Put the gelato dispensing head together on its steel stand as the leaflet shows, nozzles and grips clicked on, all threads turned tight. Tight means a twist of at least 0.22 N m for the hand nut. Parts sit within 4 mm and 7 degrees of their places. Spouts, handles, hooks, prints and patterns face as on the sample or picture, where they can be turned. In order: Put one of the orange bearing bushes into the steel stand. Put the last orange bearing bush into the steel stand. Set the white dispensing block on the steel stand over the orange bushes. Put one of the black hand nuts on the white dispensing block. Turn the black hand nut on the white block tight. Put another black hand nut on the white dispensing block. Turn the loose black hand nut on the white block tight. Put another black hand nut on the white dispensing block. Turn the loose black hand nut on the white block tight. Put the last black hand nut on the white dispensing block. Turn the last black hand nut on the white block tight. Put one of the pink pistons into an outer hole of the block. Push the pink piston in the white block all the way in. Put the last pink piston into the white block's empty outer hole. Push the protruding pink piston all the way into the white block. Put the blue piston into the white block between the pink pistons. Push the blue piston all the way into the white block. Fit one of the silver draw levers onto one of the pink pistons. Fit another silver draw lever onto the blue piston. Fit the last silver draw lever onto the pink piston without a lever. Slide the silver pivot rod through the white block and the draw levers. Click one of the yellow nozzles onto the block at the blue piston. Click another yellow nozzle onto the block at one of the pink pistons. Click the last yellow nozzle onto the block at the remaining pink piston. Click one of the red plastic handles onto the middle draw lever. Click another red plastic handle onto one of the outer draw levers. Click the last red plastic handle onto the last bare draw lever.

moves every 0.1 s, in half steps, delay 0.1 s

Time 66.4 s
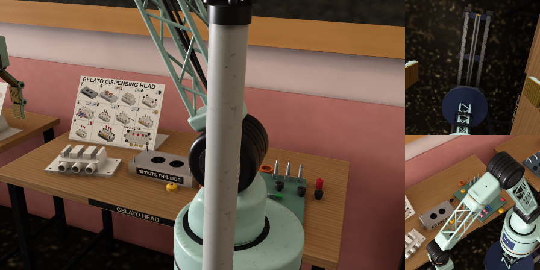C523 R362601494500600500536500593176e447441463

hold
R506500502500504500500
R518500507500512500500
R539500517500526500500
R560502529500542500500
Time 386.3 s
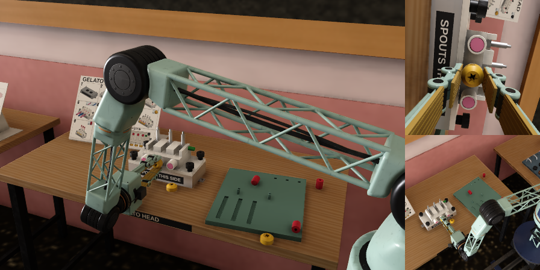C523 R459667574538500593500400500038e463556477

R502500500
hold
hold
R502500500500502500510
R502500500500502500509
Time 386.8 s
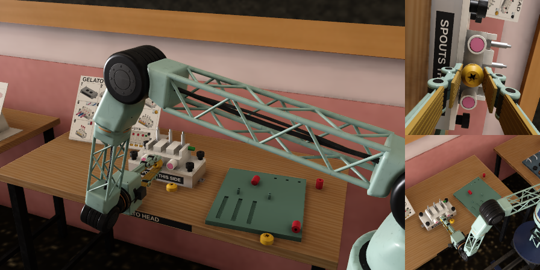C523 R459667574538500592500400500038e463556477

hold
hold
R496500494
R493500481
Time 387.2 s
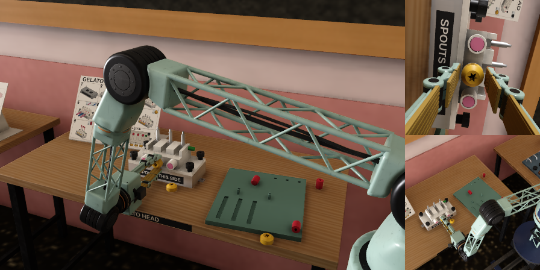C523 R459667573538500592500400500047e462556476

R487500465498502504500
R484498451497506510500
R490496451494514526500
R506496468487526545500
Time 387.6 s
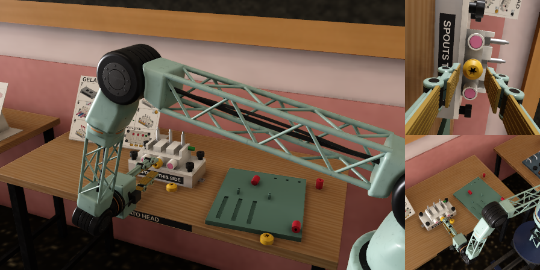C523 R457667564542505591509400501047e460552469

R519492485482534557503
R525490494481536563500
R525492494481536563500
R525492494479536565500
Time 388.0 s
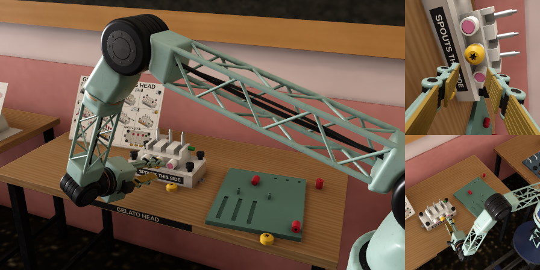C523 R461665561553535577551414504050e467532471

R524492496477536564500
R524490496477536564500
R522490496479536565503
R522490496479536565500
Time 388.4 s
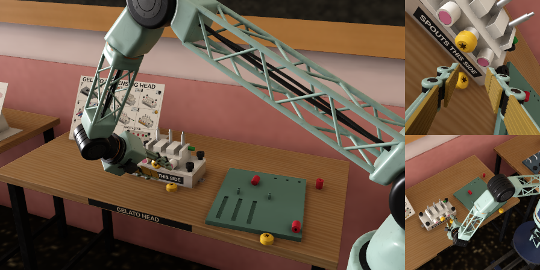C523 R466664560546568558584446496053e483508477

R524492496477536564500
R524490496477536564500
R522498500479532561500
R520514503482526551500
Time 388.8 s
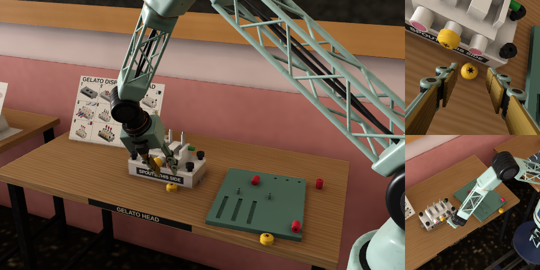C523 R471663559522589539596486478053e503489484

R515528509487518535500
R509530511
R506522506496502506500
hold
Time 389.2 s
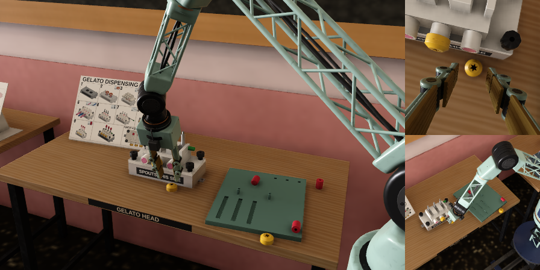C523 R473668561510594533595500470052e509488491

hold
R500500500
hold
hold
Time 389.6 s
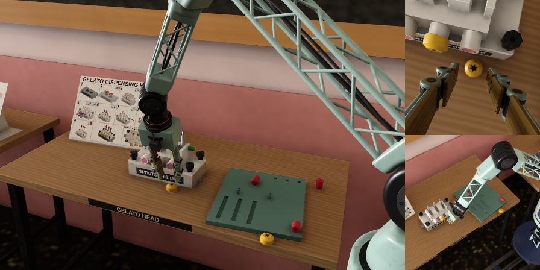C523 R473669561510594532595500470053e510488491

R502512504
R505526510500502500500
R509544517
R509550517
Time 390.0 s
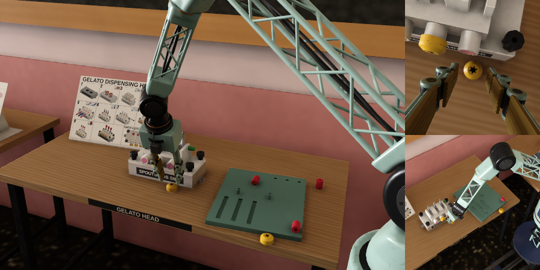C523 R474674563511594532595500469053e508492494

R505542514
R503526510
R502510504
hold
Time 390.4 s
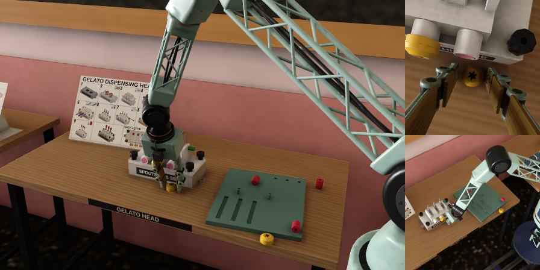C523 R475680565510594532595500469052e507497498

hold
R498500500500500500477
hold
R500500500
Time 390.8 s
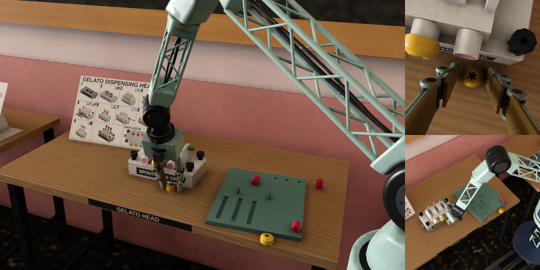C523 R475680565510594532595500469051e507497498

hold
hold
hold
hold
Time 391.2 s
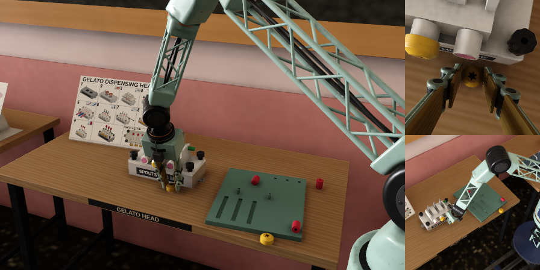C523 R475680565510594532595500469038e507497498

hold
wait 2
R498492498
R497482492
R488474469
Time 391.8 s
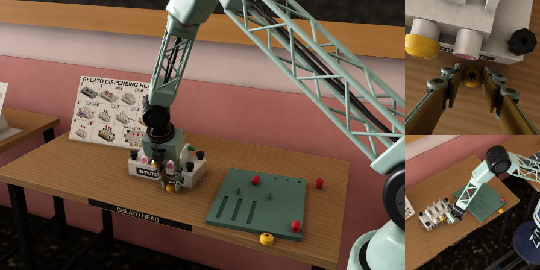C523 R475679565510594532595500469038e507496497

R480470450500500498500
R476454444501496492500
R475440454501490486500
R474436478500474470500
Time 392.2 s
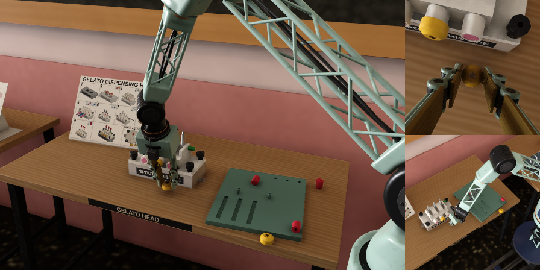C523 R470671555512593534596498472038e505488486

R472444500502460452500
R471454512504454442500
R471460514506452440500
R471464516508450442500
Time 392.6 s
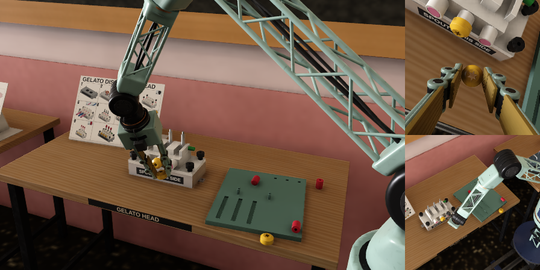C523 R465659554531586540594466501038e495493478

R471468518510450443500
R471474516510448443500
R471480516510448443500
R471484516510448443500
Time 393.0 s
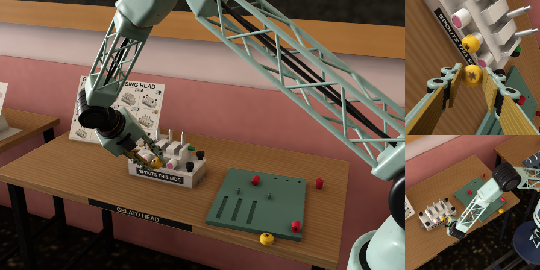C523 R459652558544569557567432530038e483503472

R471486516508448442500
R471492516508448442500
R471498514508448442500
R469502514508448442500
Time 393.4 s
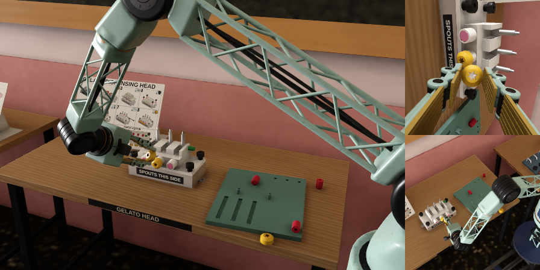C523 R452650561543548577519412544038e474513466

R469506514508448444500
R471514516506448444500
R473522516506450444500
R475540518506454450500
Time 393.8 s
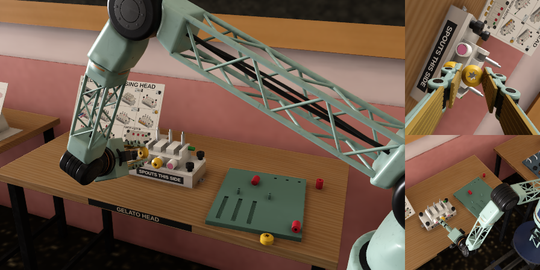C523 R446651564527529592466414537038e469521465

R483556519505462460500
R495564520504476476500
R502560520
R508540523
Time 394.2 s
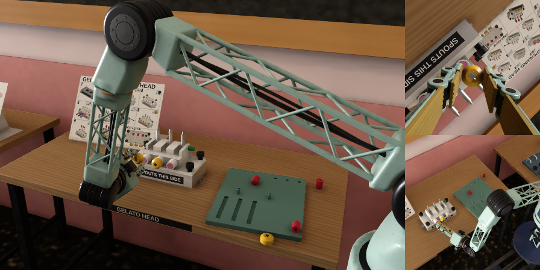C523 R443663568512521597439424524038e466534470

R510518523
R509504515
hold
hold
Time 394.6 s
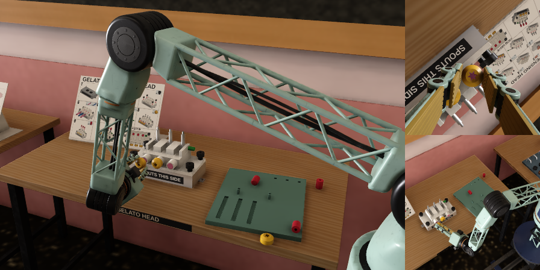C523 R444667572512522597439424524038e467536473

hold
hold
R502500504
R503500508
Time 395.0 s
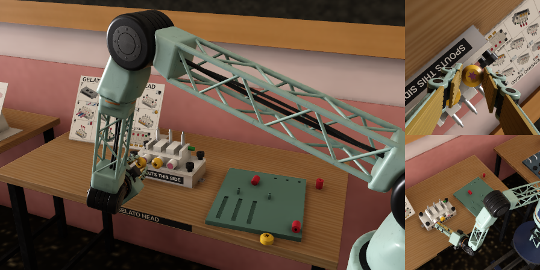C523 R445667572512522597439424524038e467536474

R505500510
R507500509
R507500509500500502500
R505500510
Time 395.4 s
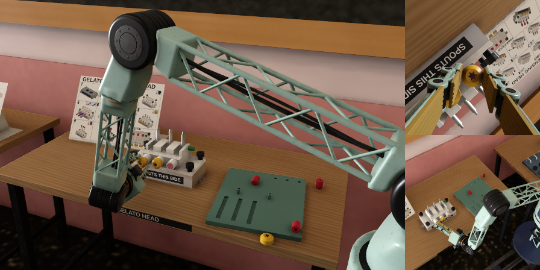C523 R446667574512522597440424524038e468536475

R505500512
R505500510
R503500510
R503500512
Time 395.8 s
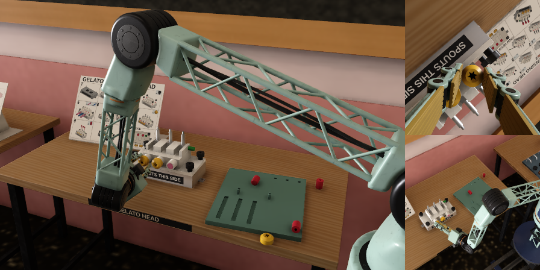C523 R447666576511522597440424524038e469536477

R505502514
R505502514
R505500514
R505500516
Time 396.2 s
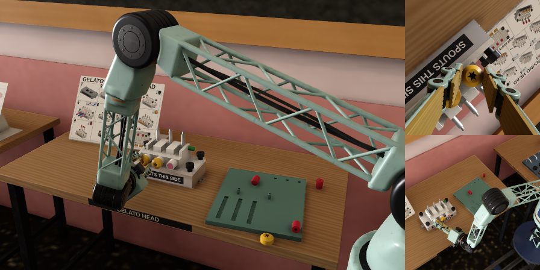C523 R447666577512522597440424524038e469536477

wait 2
R503502510
R502502506
R500502502
R498502498
R500502498500502500500
R500500498
hold
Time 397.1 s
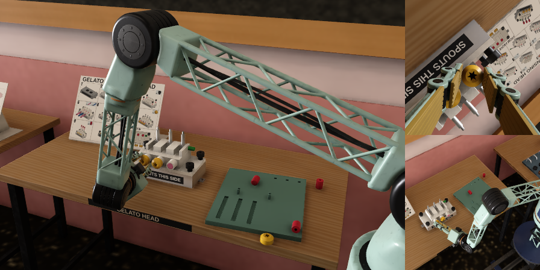C523 R447666577512522597440424525038e469536477

hold
R500500498500500500510
R500500498500500500509
hold
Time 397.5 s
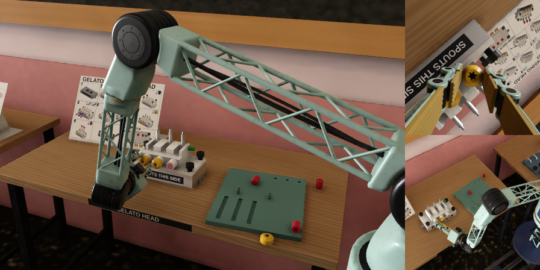C523 R447667577512522597440424525049e469536477

R498500498
R498500494
R497496482
R499492464498502500500
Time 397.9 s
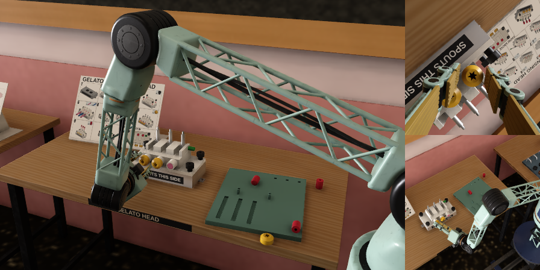C523 R447666575512522597440424525047e468535476

R500488446498504502500
R519490439494516506500
R549494441489532513500
R574494447483548519500
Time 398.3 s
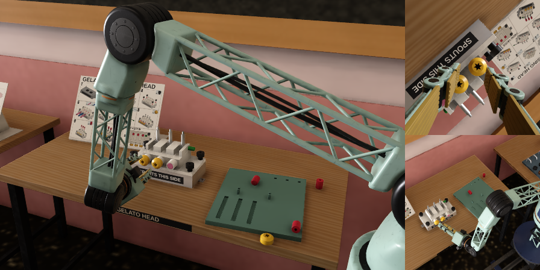C523 R451664563521527594447422534047e466529468

R592498449476558522500
R598498445474564526500
R603500443474566526500
R603500443474566526503
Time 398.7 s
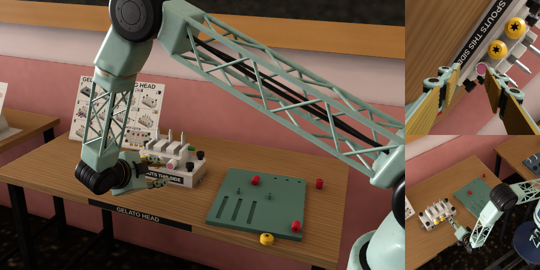C523 R472664551549547573482423561047e473516468

R603500443472568526500
R603498442472568526500
R601500443472566528500
R601500443472566528500
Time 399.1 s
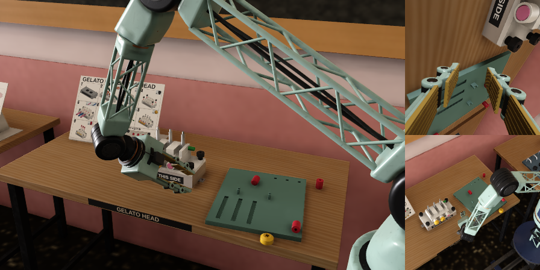C523 R494664538563568537528436572050e487502477

R601498443470568528500
R598498445470566526500
R598498445472564526500
R592498447472562526503
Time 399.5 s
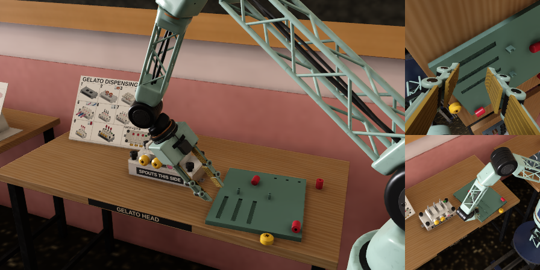C523 R515664526555583496569458559050e509489491

R588496450474560526500
R584498454474556524500
R580498456476552522500
R575498460478550520500
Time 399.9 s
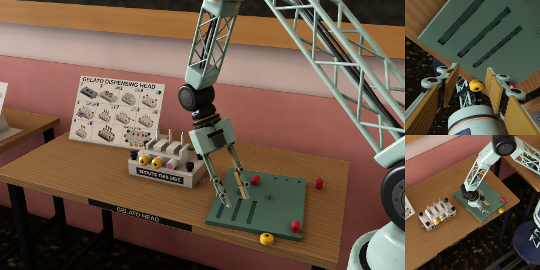C523 R533663515532588464593480532050e534481505

R571496461480548521500
R569498463481544519500
R565498465481542519500
R553508466485534515500
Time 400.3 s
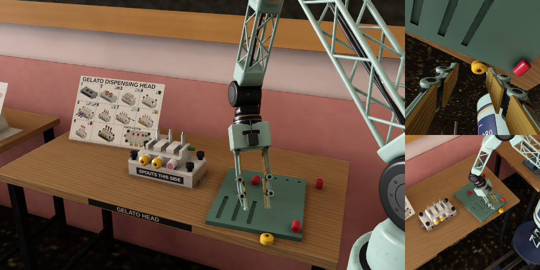C523 R547663507504585447600496501053e558479516

R539522467489524511500
R520530471492514505500
R507530482
R499518490
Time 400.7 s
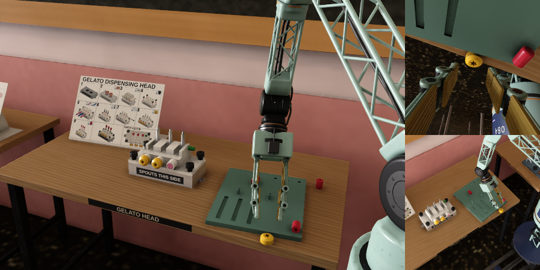C523 R553668501492582443599501489053e567484524

R498506496
hold
hold
R500512496
R501526488
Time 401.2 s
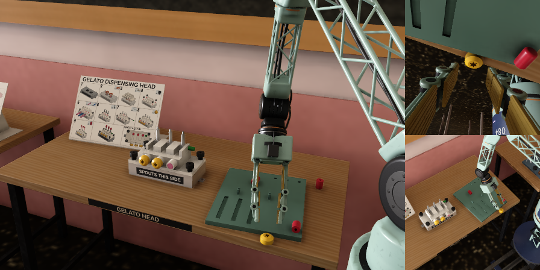C523 R553669501493582443599501489053e566486524

R497540482
R498546478
R498538480
R499524486
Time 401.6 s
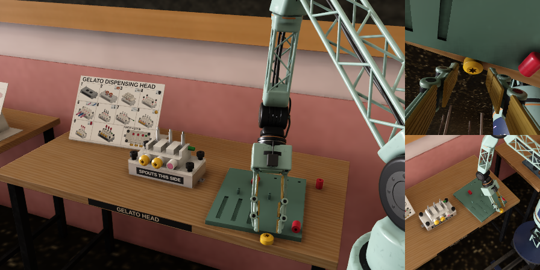C523 R552678496493581442599500489053e563493529

R498510494
hold
hold
R500500500502500500476
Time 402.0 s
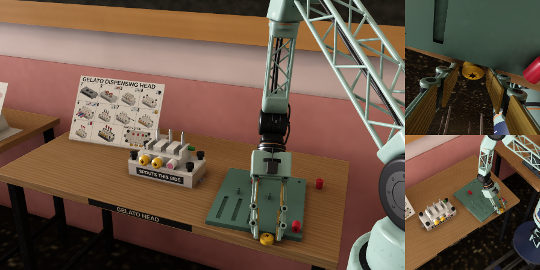C523 R552680495493582442599501489053e562494530

hold
hold
hold
hold
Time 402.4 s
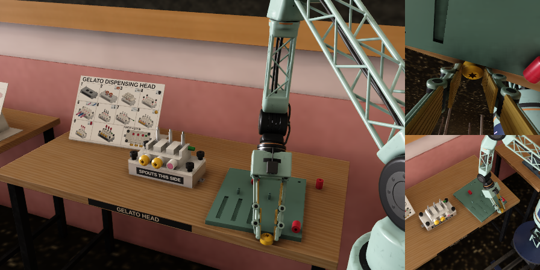C523 R552680495493582443599501489039e562494529

hold
hold
hold
hold
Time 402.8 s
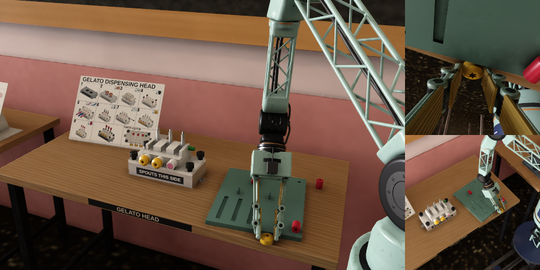C523 R552680495493582443599501489038e562494529

hold
R500488500
R500474502
R492464505502500496500
R479462514507498492500
R456470529517492485500
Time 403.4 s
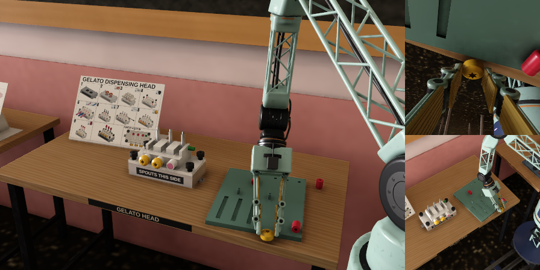C523 R551674496494583445599500489038e561486523

R436482545526488478500
R424490552530486472500
R422490554532486472500
R420490554534486472500
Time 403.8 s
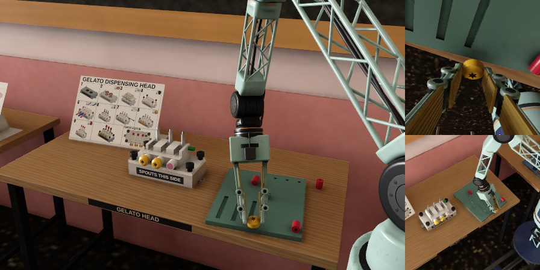C523 R537670506513591460599484496038e541480508

R417490558536486473500
R413488562538486473500
R409486563540484471500
R405488565542484469500
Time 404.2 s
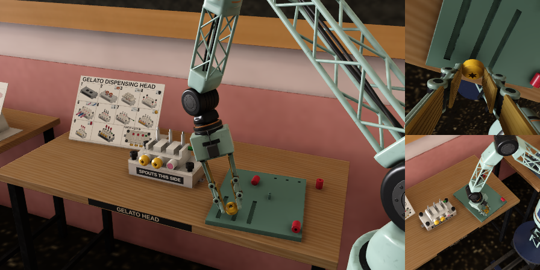C523 R520667519534593485594465499038e519482494

R403488569545482467500
R402486571545482467500
R403486569545482465500
R403488569545480465500
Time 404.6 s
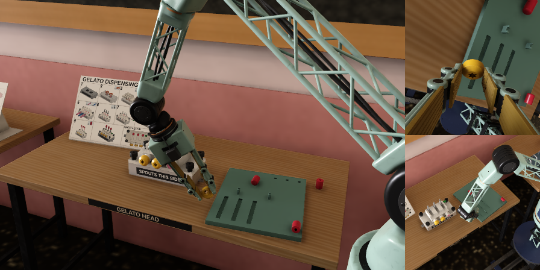C523 R499664533555582514583445496038e496495483

R400488571547480465500
R403486569547480465500
R405486567545478467500
R417492560540480469500
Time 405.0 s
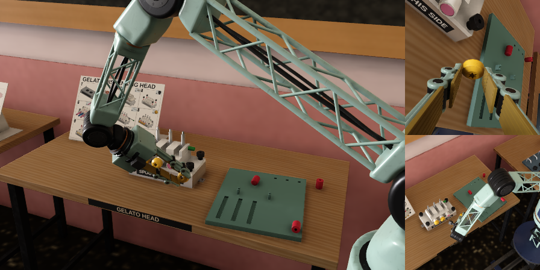C523 R478661548570558542569429486038e476518477

R436500549534482476500
R461516539523486484500
R488534531513490491500
R504540528
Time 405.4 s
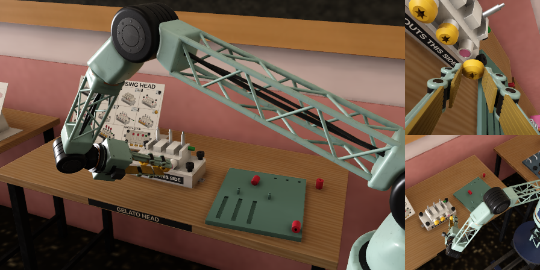C523 R466661557573538557559423477038e468537476

R512526527
R511510519500498500500
R505504510
R502502502
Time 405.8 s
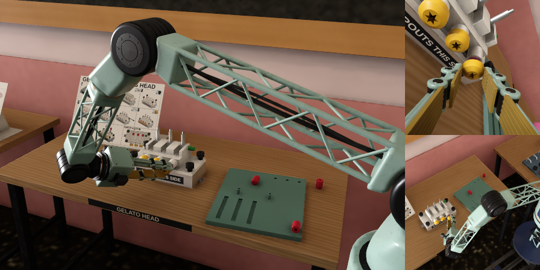C523 R468666562572536559558422477038e468540478

hold
hold
hold
hold
R504500504
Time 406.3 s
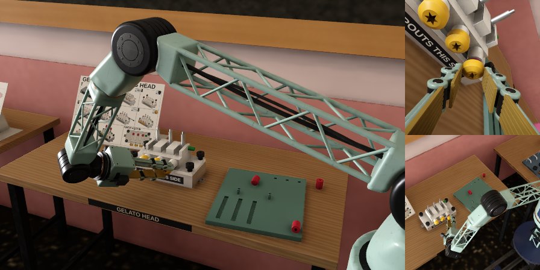C523 R468666562572536559558422477038e468540478

R505500508
R505500510
R505500510502500502500
R505500510
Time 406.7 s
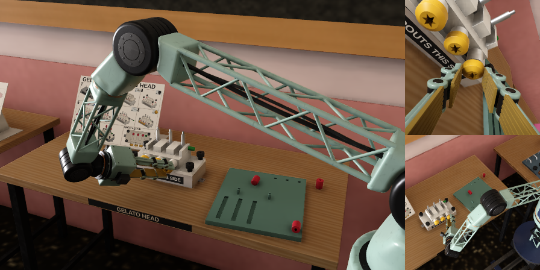C523 R469666564572536559559423476038e469540480

R505500510
R505500510
R505500510
R503500510500500500500
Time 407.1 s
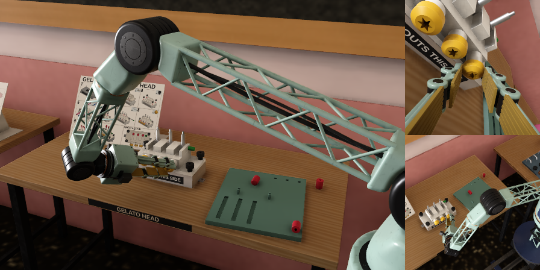C523 R470666566572537559559423476038e469540481

R505500512
R505500514
R505500514
R505500516
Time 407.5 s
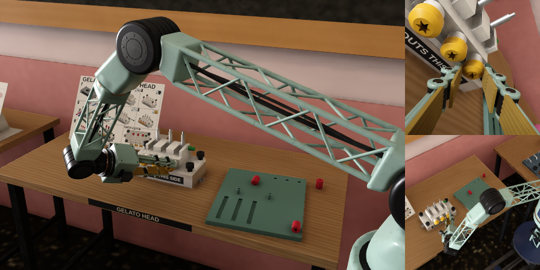C523 R470666567572537559559423476038e470540482

R505500516
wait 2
R503500510
R502500506
R500500502
R500500498
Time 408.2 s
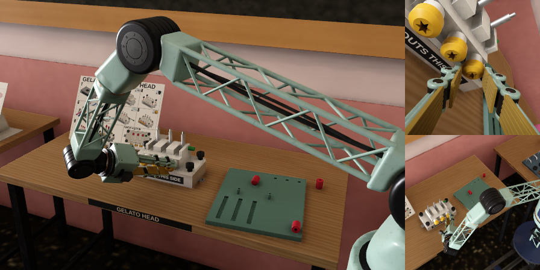C523 R470666567572537559559423476038e470540482

hold
hold
R500500500500500500510
R500500500500500500509
